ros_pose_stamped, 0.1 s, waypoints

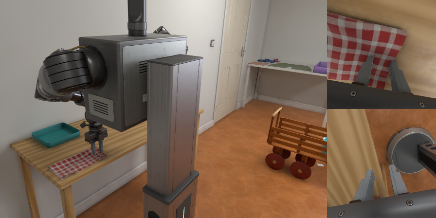R 284 -318 163, 0 6 -100, -100 3 0, 30. L 406 -64 19, 0 0 -100, -4 -100 0, 32. Base. Camera -520 623 692, 55 -76 -36, -80 -60 3
right_pose: {position: {x: 0.2845, y: -0.3179, z: 0.1632}, orientation: {x: -0.694, y: 0.719, z: 0.023, w: 0.023}}
right_gripper: {position: 0.0300}
left_pose: {position: {x: 0.4064, y: -0.0644, z: 0.0193}, orientation: {x: -1.000, y: 0.021, z: -0.002, w: 0.000}}
left_gripper: {position: 0.0324}
base: {forward: 0.0000, left: 0.0000, turn_left: 0.000}

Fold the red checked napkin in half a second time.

right_pose: {position: {x: 0.2844, y: -0.3173, z: 0.1630}, orientation: {x: -0.694, y: 0.719, z: 0.023, w: 0.022}}
left_pose: {position: {x: 0.4076, y: -0.0645, z: 0.0176}, orientation: {x: -1.000, y: 0.021, z: -0.002, w: 0.000}}
base: {forward: 0.0000, left: 0.0000, turn_left: 0.001}
